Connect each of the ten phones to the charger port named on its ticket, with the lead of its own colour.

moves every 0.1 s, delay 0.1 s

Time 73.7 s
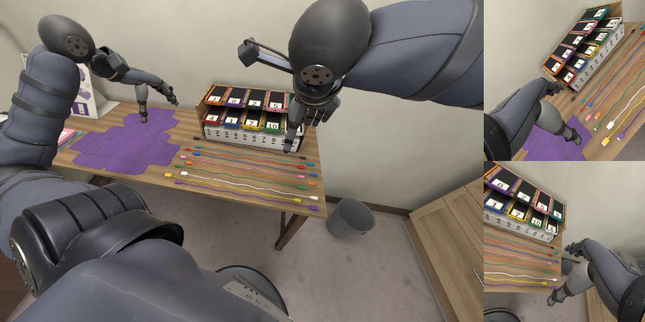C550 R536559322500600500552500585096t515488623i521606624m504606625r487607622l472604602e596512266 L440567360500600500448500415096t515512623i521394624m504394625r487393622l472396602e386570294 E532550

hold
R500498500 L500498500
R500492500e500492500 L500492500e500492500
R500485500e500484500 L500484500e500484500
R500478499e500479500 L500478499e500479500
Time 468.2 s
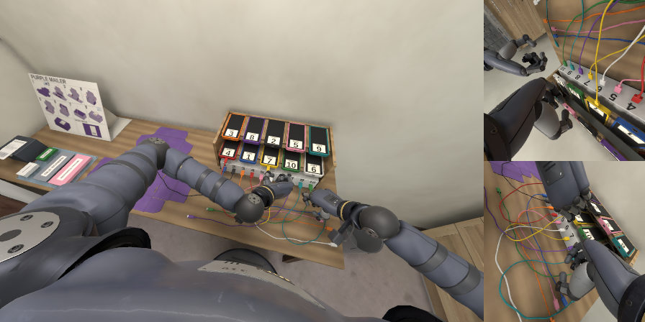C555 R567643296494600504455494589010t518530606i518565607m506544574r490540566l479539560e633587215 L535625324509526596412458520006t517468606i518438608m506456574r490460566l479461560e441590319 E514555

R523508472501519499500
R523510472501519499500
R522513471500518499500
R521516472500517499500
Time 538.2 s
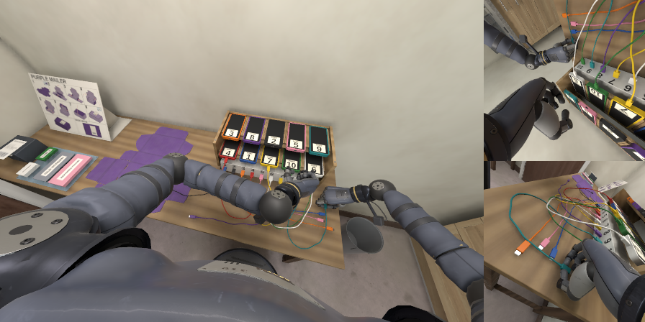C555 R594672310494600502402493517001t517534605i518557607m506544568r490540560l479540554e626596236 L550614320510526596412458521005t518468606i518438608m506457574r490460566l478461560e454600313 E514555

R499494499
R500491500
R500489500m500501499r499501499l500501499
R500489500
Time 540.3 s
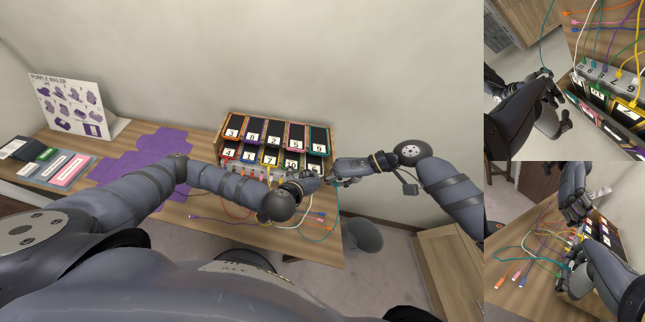C555 R585627316493600495402495521000t516537604i519556608m506545563r490543556l478542551e634583241 L553614322510526596412458521005t518468606i518438608m506457574r490460566l478461560e457600313 E514555

R485504536 L535509518
R491507532 L533511515
R497507527500500500500 L527513511
R501506523t504518490i504480485 L522514509
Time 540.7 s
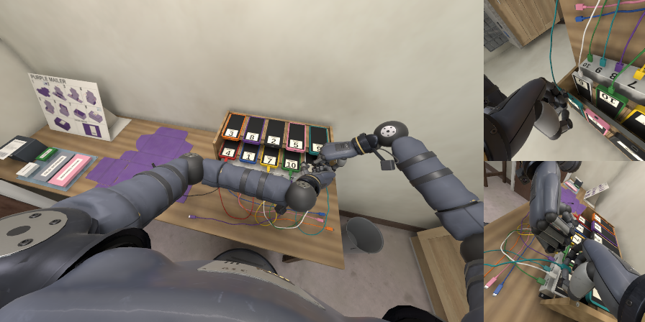C555 R578628331493599493403495522000t516537604i519556608m506545563r490543556l478542551e625586256 L566618329508526596412457519005t518468606i518438608m506457574r490460566l478461560e467599311 E514555

R503505519 L517513507
R504504515 L514510505
R503503508 L508506502
R501501503
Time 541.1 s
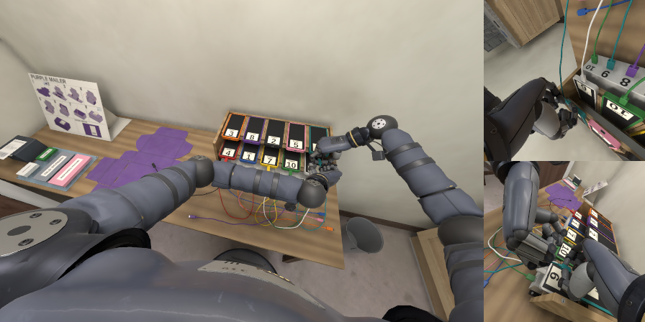C555 R579630339493599492403495522000t517537604i519556608m506545563r490543556l478542551e621587264 L575623333508526596412457520005t518468606i518438608m506457574r490460566l478461560e474599309 E514555

hold
hold
hold
hold
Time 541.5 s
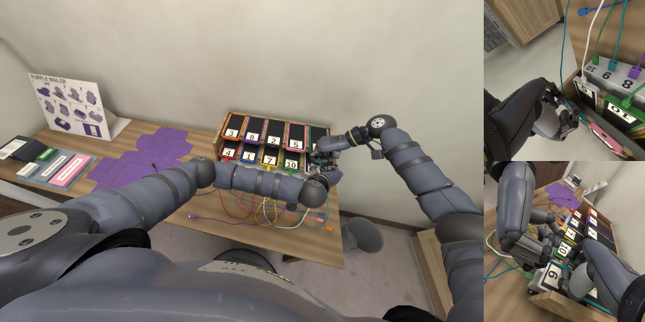C555 R580630340493600493403495522000t517537604i519556608m506545563r490543556l478542551e620587265 L575624333509526596412457520005t518468606i518438608m506457574r490460566l478461560e474599309 E514555

R501500501501502501500
R501501502502503502500t504518491
R501501503503504503500
R501501503502503503500
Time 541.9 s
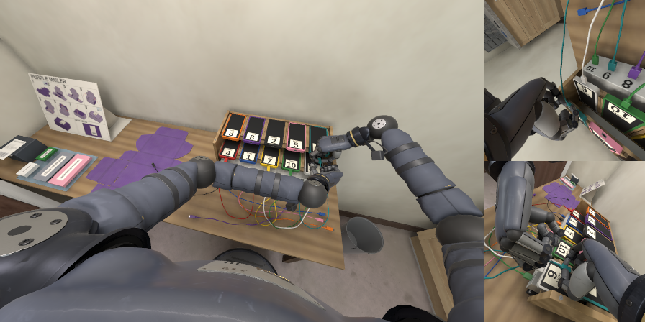C555 R580631341492599494403493524000t517537604i519556608m506545563r490543556l478542551e621587264 L575624333509526596412457520005t518468606i518438608m506457574r490460566l478461560e474599309 E514555

R501501504501502502500
R501500506 L500500501
R501500506 L502500504
R501500504 L504501507
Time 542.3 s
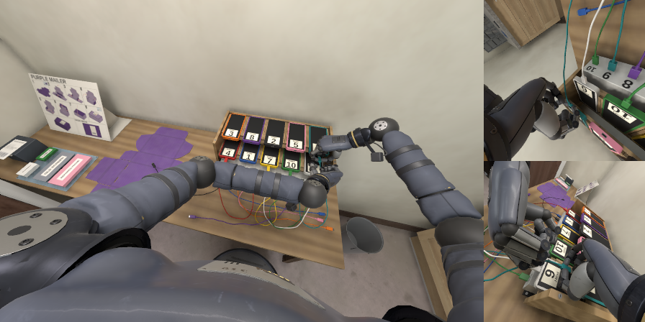C555 R580631343489599497404490527000t517536604i519556608m506545563r490543556l478542551e620588264 L575624333509526596412457520005t518468606i518438608m506457574r490460566l478461560e474599309 E514555

R501500503 L506502508
R501499503 L506504509
L506504509
R500500503 L505504508
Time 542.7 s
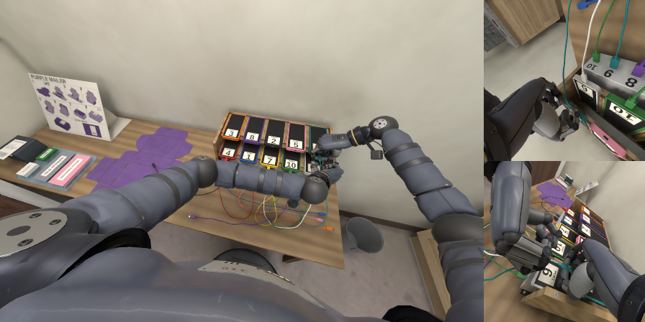C555 R581631344489599496404490527000t517536604i519556608m506545563r490543556l478542551e619588265 L577625336509526596412457520005t518468606i518438608m506457574r490460566l478461560e476598309 E514555

R500500503 L504503508
L503503507
R501500502
hold
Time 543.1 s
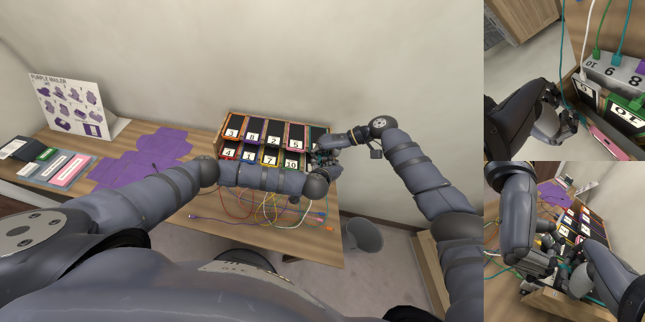C555 R581631345489599497404490527000t517536604i519556608m506545563r490543556l478542551e619588266 L579626340509526596412457520005t518468606i518438608m506457574r490460566l478461560e477598310 E514555

hold
Rt504517492i505480484
L500501501
hold
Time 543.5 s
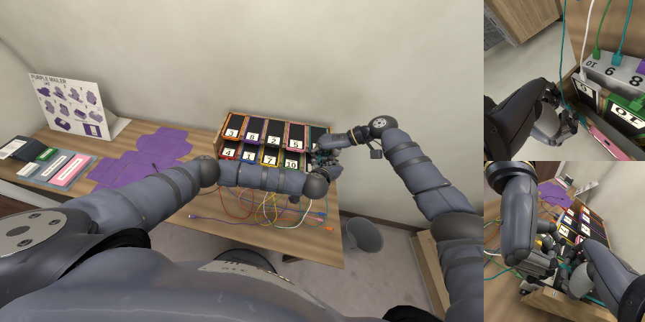C555 R581631345489599497404490527000t518536605i519556608m506545563r490543556l478542551e619588266 L579626340509526596412457520005t518468606i518438608m506457574r490460566l478461560e477598310 E514555

hold
R502499502 L501502503
L502504506
R502500503 L502504508
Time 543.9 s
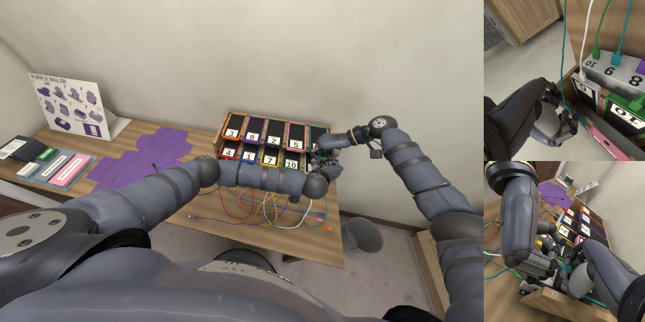C555 R581631345489599496404490527000t519536605i519556608m506545563r490543556l478542551e619588266 L580627340509526596412457520005t518468606i518438608m506457574r490460566l478461560e477598309 E514555

L502502507
R502499503 L501501506
R502499503 L501501504
hold
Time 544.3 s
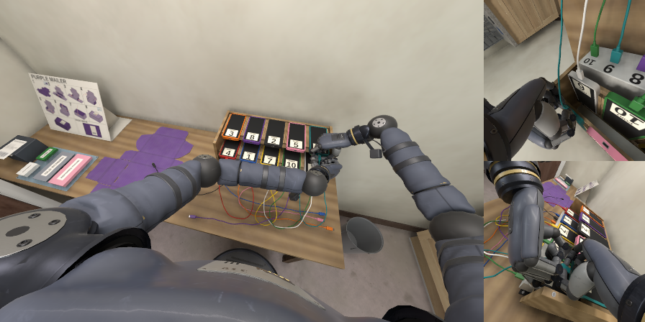C555 R581631345489599496404490527000t519536605i519556607m506545563r490543556l478542551e619588266 L580628343509526596412457520005t518468606i518438608m506457574r490460566l478461560e478597310 E514555

Rt502519490i505481485
hold
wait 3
L501502502
hold
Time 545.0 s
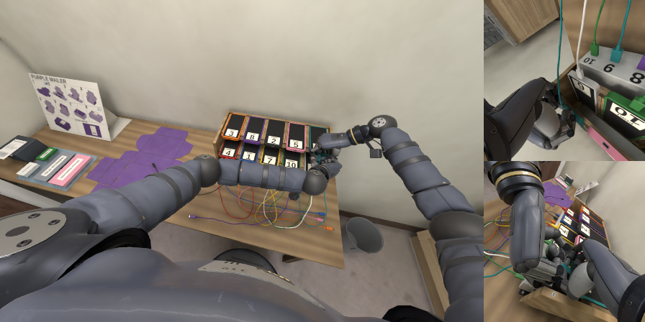C555 R581631345489599496404490527000t519536605i519556607m506545563r490543556l478542551e619588267 L580628344509526596412457520005t518468606i518438608m506457574r490460566l478461560e478597310 E514555

hold
hold
Lt500495500i500505500
hold
R503500503 Li501505500
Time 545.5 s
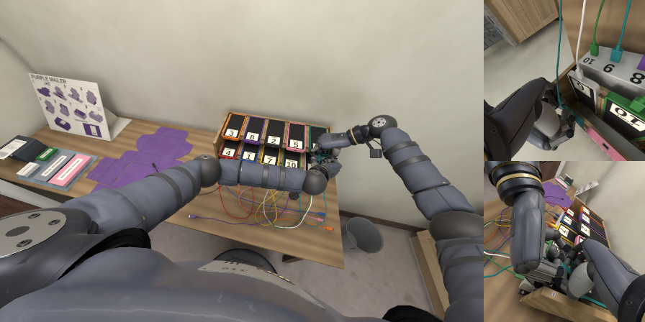C555 R581631345489599496404490527000t519536605i519556607m506545563r490543556l478542551e619588267 L581628344509526596412457520002t517466606i518440608m506457574r490460566l478461560e478597310 E514555

Rt501518490 Lt501498498i501504498
Lt501490493i502511493m500500497r500500497l501500498
Lt502483488i503517488
Lt502480487i504519487m500500497r500500497l501500497
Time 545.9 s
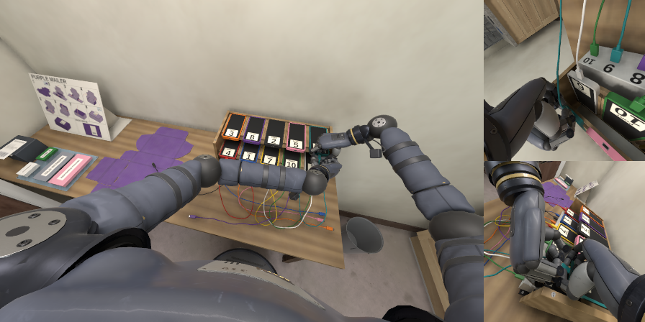C555 R581631345489599496404490527000t519536605i519556607m506545563r490543556l478542551e619588267 L581628344509526596412457520002t518466606i518441608m506457573r490460565l479461559e478597310 E514555

Lt502481488i504519488m500500497r500500497l501500497
Lt502480487i503519487m500500497r500500497
Lt502479486i504520486m500500497r500500497l500500498
Lm500500497r500500497l500500498
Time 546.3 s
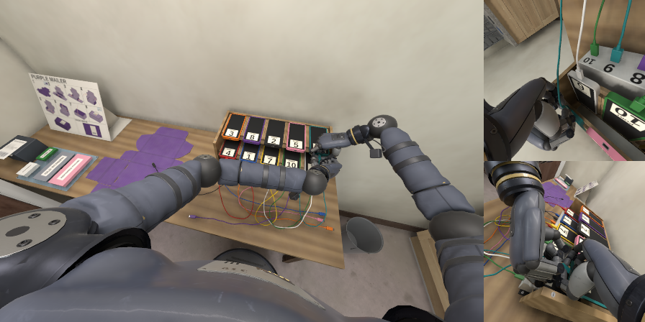C555 R581631345489599497404490527000t520536606i519556607m506545563r490543556l478542551e619588267 L581628344509526596412457520001t518465607i519442608m506457569r490460561l479461555e478597310 E514555

L501500503m500500497l500499498
L501500504m500500497r500499497l500499498
L501500506
Li504519487m500499498l500499498
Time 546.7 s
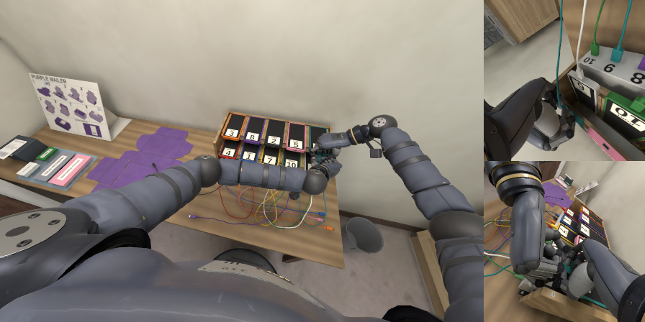C555 R581631346489599497404490527000t520535606i519556607m506545563r490543556l478542551e619588267 L581628344509527596412458520001t518465607i518442608m506457565r490460558l479460553e478597310 E514555

L501500506500500500500
Rt500519489 Li504518489m500499498r499499499l500499499
hold
hold
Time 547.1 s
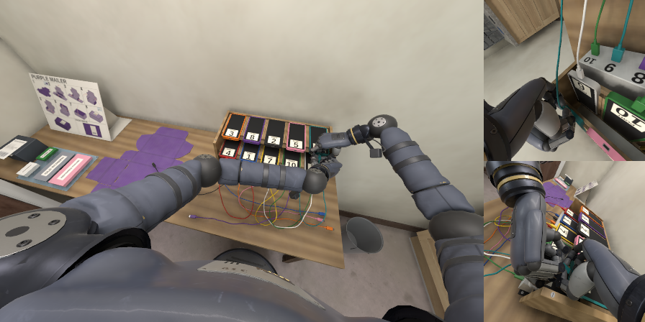C555 R581631346488599497404490527000t519535606i519556607m506545563r490543556l478542551e619588267 L581628345509527596412458520001t520465607i519443607m506455563r490459556l478459551e478597310 E514555

Lr500498499
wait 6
Lt500478484i504517490
hold
hold
hold
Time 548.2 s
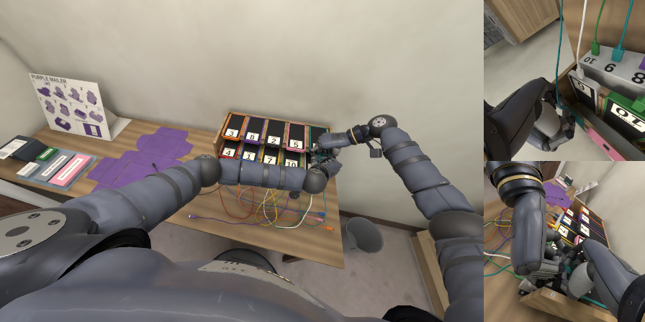C555 R581631346489599497404490527000t519535606i519556607m506545563r490543556l478542551e619587267 L581628345509527596412458520001t520465607i519443607m506455562r490457556l478459551e478597310 E514555

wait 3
Rt500519488i504481487
hold
hold
R503501502
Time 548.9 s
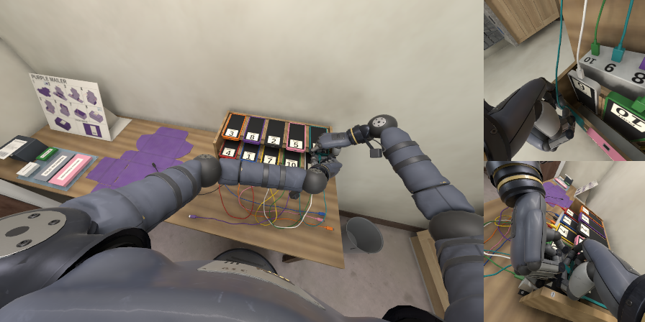C555 R581631346488599497404490527000t519535606i519556607m506545563r490543556l478542551e619587267 L581628345509527596412458520001t520465607i518443607m506455562r490457556l478459551e478597310 E514555

hold
hold
hold
hold
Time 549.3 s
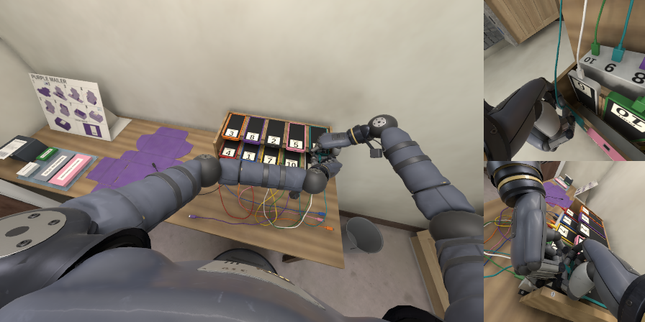C555 R581631346489599497404490527000t518536606i519556607m506545563r490543556l478542551e619587267 L581628345509527596412458521001t520465607i518442608m506455562r490457556l478459551e478597310 E514555

hold
Lt499479484i504519488
hold
hold
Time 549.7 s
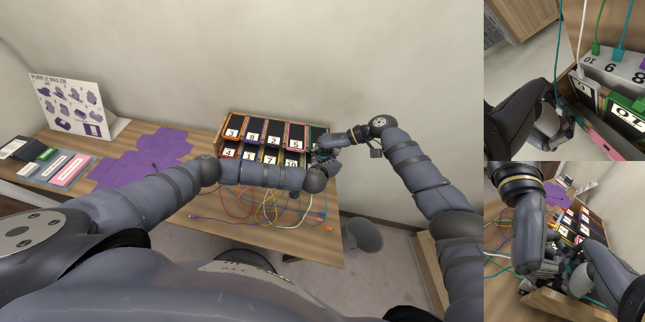C555 R581631346488599497404490527000t518536606i519556607m506545563r490543556l478542551e619587267 L581628345510527596412458521001t519465607i518442608m506455562r490457556l478459551e478597310 E514555

hold
L499500503t499489493i502511495
L499500502t500501500i500501500e500497502
L498500500t500502500i500499500
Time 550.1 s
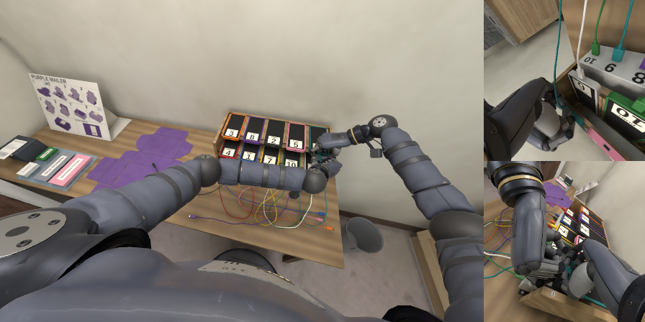C555 R581631345488599497404490527000t518536606i519556607m506545563r490543556l478542551e619587267 L581628344510527596412458521001t519465607i518442609m506455562r490457556l478459551e478597310 E514555

L498500499t500503500i500497500
L498500498t500505500i499496499
L499500498t500503500i500498499
L500500498
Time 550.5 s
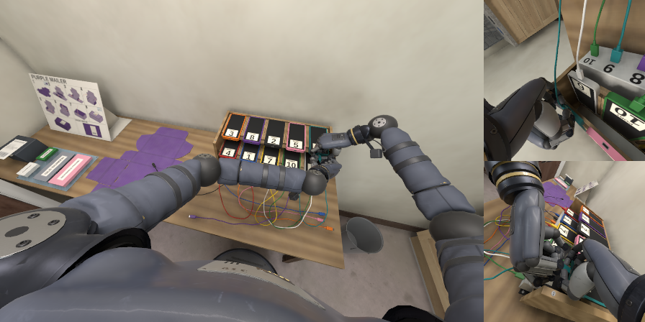C555 R581631345489599497404490527000t517536606i519556607m506545563r490543556l478542551e619588267 L580628343509526596412458520007t519468607i518438608m506455562r490457556l478459551e477597310 E514555

Lt499500500m500501505r500501502l501502502
Lm500502507r500502506l501502505
Lm500501509r500501505l501502505
Lt499499500m500500506r500501503
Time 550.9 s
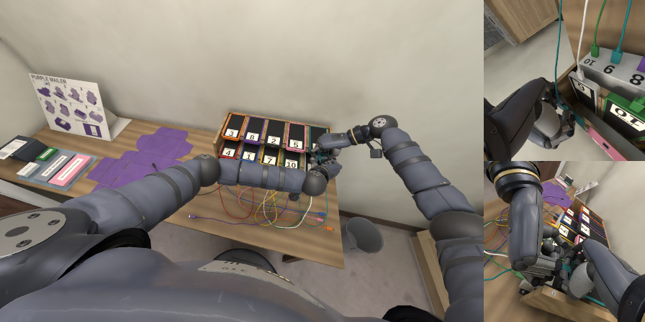C555 R581631345489599497404490527000t517536606i519556607m506545563r490543556l478542551e619588267 L580628343509526596412458520006t519469607i518438608m506457568r490459560l479461554e477597310 E514555

Lm500499504r500502503l500500502
Lt499496500i500504500m500499503r500501505l500500504
Lt499495500i500505500l500500503
R501500503 Lt500496500i501505500m500500501
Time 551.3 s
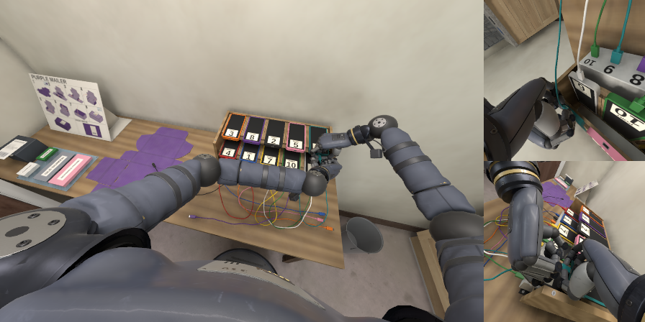C555 R581631345489599497404490527000t517536606i519556607m506545563r490543556l478542551e619588267 L580628343509526596412458520003t518466607i518440608m506456574r490460565l479461559e477597310 E514555

Li501505500
Rt502519487i503482487 Li500505500
Lt500499500i500506500
Lt500498500i501506499
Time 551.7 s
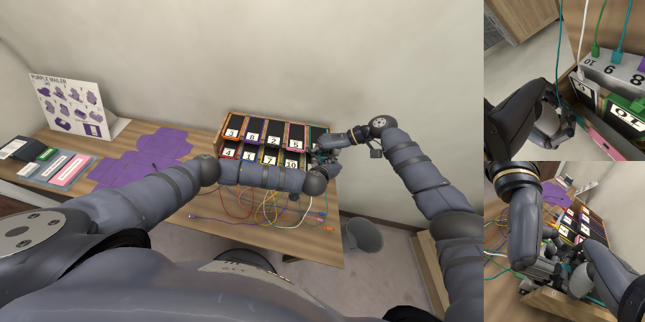C555 R581631345489599497404490527000t517536605i519556607m506545563r490543556l478542551e619588267 L580628343509526596412458520000t518463607i519445609m506456574r490460566l479461559e477597310 E514555

Lt500497500i501506498
Lt500496500i501506498
Lt500495500i500501499
hold
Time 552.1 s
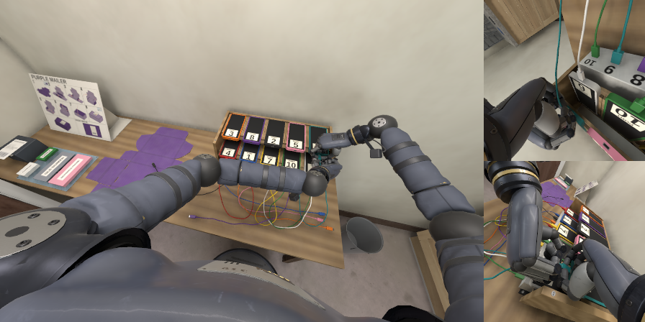C555 R581631345489599497404490527000t517536605i520556607m506545563r490543556l478542551e619588267 L580628343509526596412458520000t517461607i519448609m506456574r490460566l479461559e477597310 E514555

R501501503 Lt501497497i501505496
Lt502489492i503514490m500500497r500499498l500499498
Lt503482487i504520485r500500497l501500497
L500500502t504480486i505520484m500500497r500500497l501499497
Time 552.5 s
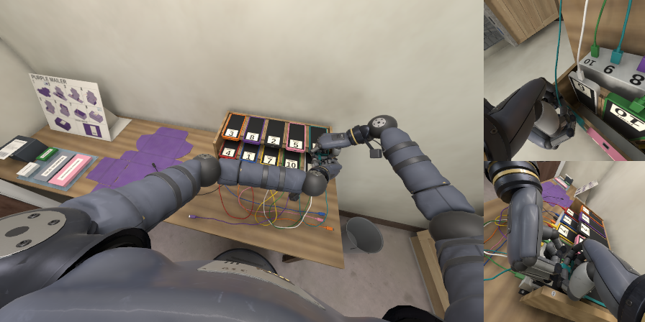C555 R581631345489599497404490527000t517536604i520556607m506545563r490543556l478542551e619588267 L580628343509526596412457520000t517459606i519448608m506456574r490460566l478461559e477597310 E514555

L501500503m500500497r500500497l501499497
Rt502518490 L502500505m500500497r500500497
L502500506t504481486i505519485m500500497r500500497l500500498
L501500506m500500497r500500497l500500498
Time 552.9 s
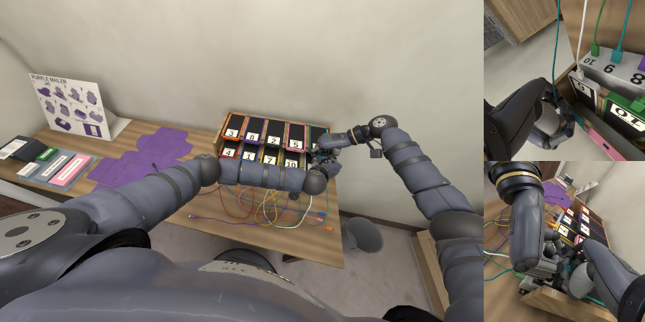C555 R581631346489599497404490527000t517536604i520556607m506545563r490543556l478542551e619588267 L580628344509526596412458520000t517458605i519450607m506456569r490460561l479460555e478597310 E514555

R500501503 Lm500500497l500500498
Lm500500497r500499497l500499498
Lm500500497l500499498
L500501505
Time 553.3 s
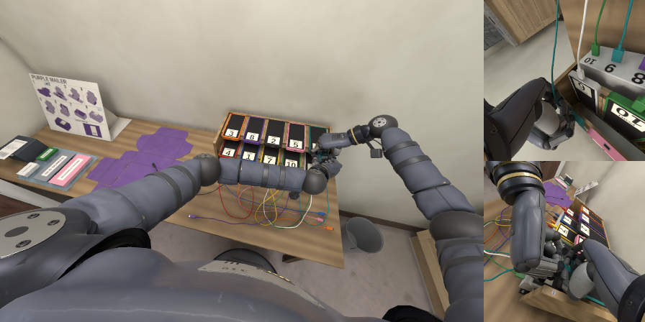C555 R581631346489599497404490527000t517536604i520556607m506545563r490543556l478542551e619587267 L581628344510527596412458520000t517458606i519450607m507456565r490459557l478459552e478597311 E514555

Li505518485m500499499r500499499
L499501504t503487491i503512490m500500502r500500501l500500501
L499501503t501500498i500499497m500501507r500501503l500501503
L499501501t501510502i499489500m500501505r500501508l500501505
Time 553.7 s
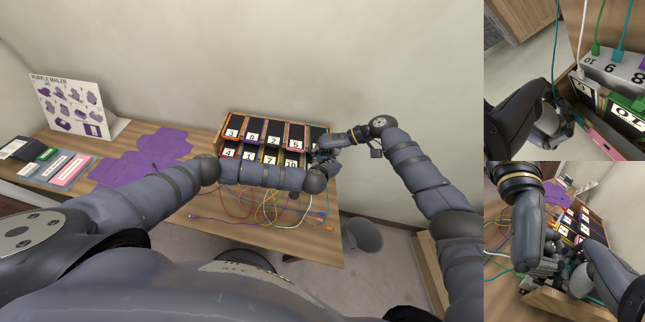C555 R581631346489599497404490527000t517536604i520556607m506545563r490543556l478542551e619587267 L581628344509526596412458520000t517458605i519450607m507456565r490459557l478459552e478597311 E514555

L499500499t501510502i498487501m500502505l500501504
R500501503 Li498488502m500501504
R500502503 Lt500503500i499495501m500500502r500500502l500500502
L500501500i500501500m499498503r500500502
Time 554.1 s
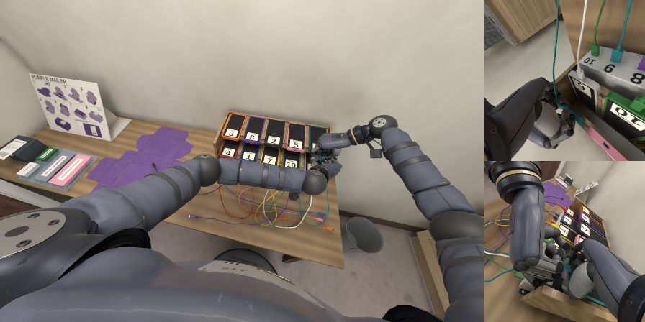C555 R581631345489599497404490527000t517536604i520556607m506545563r490543556l478542551e619588267 L580628343509526596412458520006t518468607i518436608m507458572r490460565l478460557e477597310 E514555

Ll500500502
Ll501501502
hold
hold
R500501503t503519490
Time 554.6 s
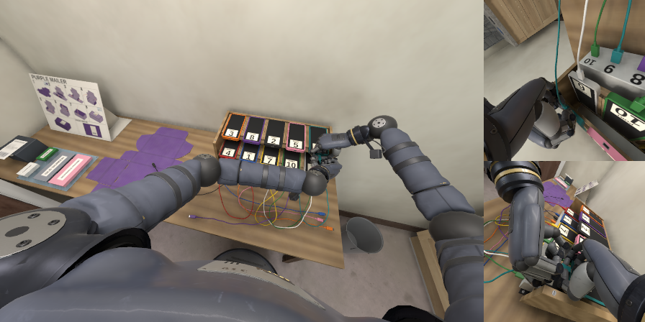C555 R581631345489599497404490527000t517536604i520556607m506545563r490543556l478542551e619588267 L580628343509526596412458520006t518468606i518438608m506456574r490460566l479461559e477597310 E514555

L500500502
R499501504
hold
R500501503
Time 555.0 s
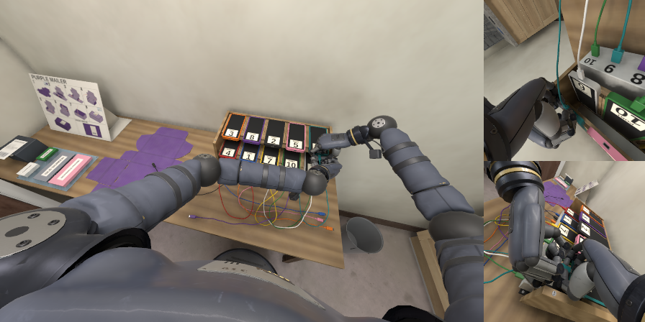C555 R581631346489599497404490527000t518536605i520556607m506545563r490543556l478542551e619588267 L580628343509526596412458520006t518468606i518438608m506456574r490460566l479461560e477597310 E514555

hold
hold
hold
Lt500496500i501505500
L500501500
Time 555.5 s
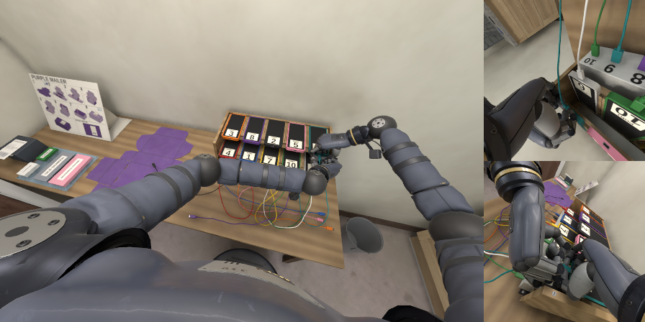C555 R581632345489599497404490527000t518536605i520556607m506545563r490543556l478542551e619588267 L580628343509526596412458520006t518468606i518438608m506456574r490460566l479461560e477597310 E514555

Lt500496500i501505500
Li500506500
L500501501
Lt500498500i501506499
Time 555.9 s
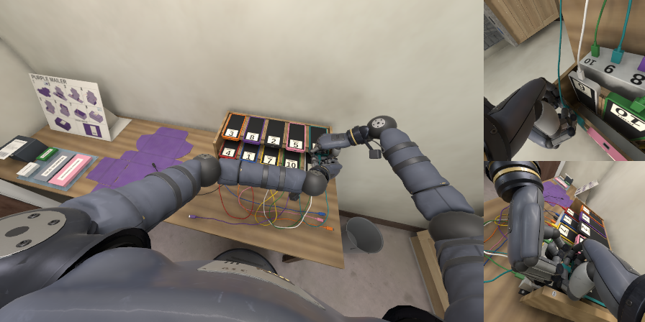C555 R581632345489599497404490527000t518536605i520556607m506545563r490543556l478542551e619588267 L580628343509526596412458520000t518464607i518444609m506456574r490460566l479461560e477597310 E514555

Lt500498500i501506498
Lt500497500i501506498
L500501503t500496500i501506498
L500501505t500496500i500501499
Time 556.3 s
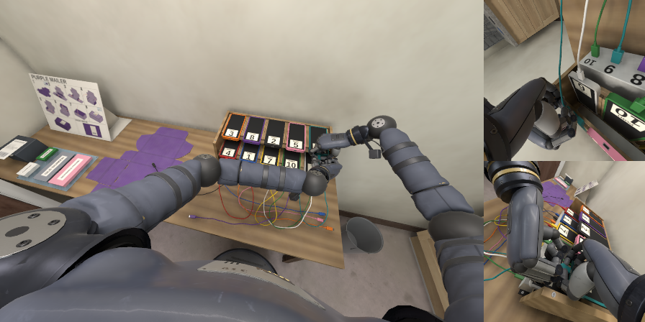C555 R581631345489599497404490527000t518536605i520556607m506545563r490543556l478542551e619588267 L580628343509526596412458520000t518462607i519447609m506456574r490460566l479461560e478597310 E514555

L500500506t500497498i501505497
L500500507t501489493i502513492m500500497r500500497l500500498
R501501503 L500501507t502482488i504519486
Lt503480486i504521484m500500497r500500497l501500497
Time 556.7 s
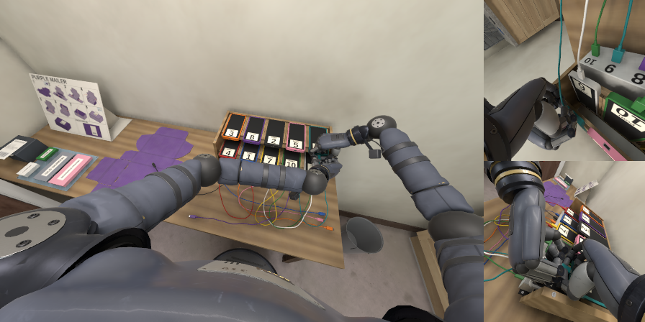C555 R581631346489599497404490527000t518536605i520556607m506545563r490543556l478542551e619588267 L581628344509527596412458520000t518460606i520448608m506456573r490460565l479461558e478597310 E514555

Li504519486m500500497r500500497
Lt502482489m500500497l501499497
Lm500500497r499500497
Lm500500497r499500497l500500498
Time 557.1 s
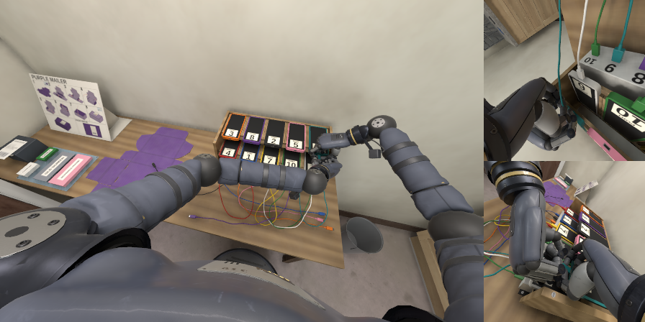C555 R581631346489599497404490527000t518536605i520556607m506545563r490543556l478542551e619588267 L581628344509527596412458520000t518458604i519449607m506456569r491460561l479460555e478597310 E514555

Lm500500497l500500498
L500501506m500500497r500499497l500500498
L500501508m500500497l500499498
L500501510m500499498
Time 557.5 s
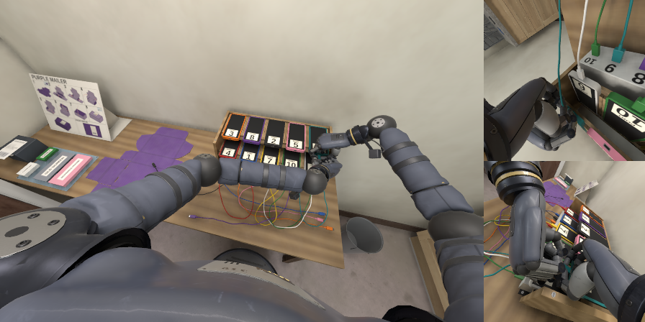C555 R581631346489599497404490527000t518536605i520556607m506545563r490543556l478542551e619588267 L581628344509527596412458520000t518458604i519449607m506456565r490459558l479460552e478597310 E514555

L499501512m500499498r500499499l500499499
L499502513l500499499
Rt504519489i504481487 L499502514r500499499
L499502515r500499499
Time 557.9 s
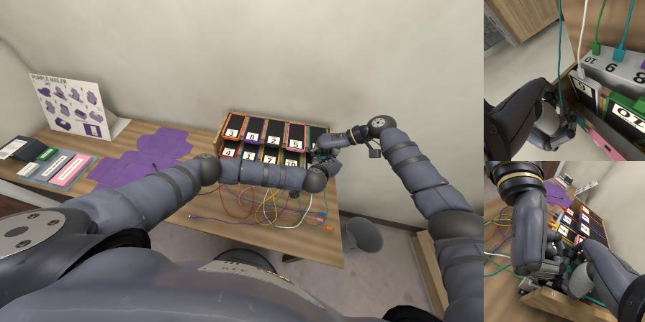C555 R581631346489599497404490527000t517536605i519556607m506545563r490543556l478542551e619588267 L581628345510527596412458521000t518458604i520449606m506455563r490458557l478459551e478597311 E514555

Li504518488r499499499
R501502503
Lr500499500
hold
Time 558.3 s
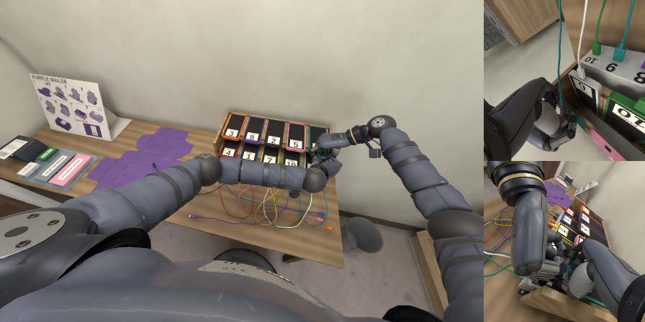C555 R581631346489599497404490527000t518536605i519556608m506545563r490543556l478542551e618588268 L582628345510527596412458521000t518458603i520449606m506455562r490457556l478458551e478596311 E514555

L498502515
L498502516
R501502503 L497502518
L497502519
L497503520
R501502502 L496503520
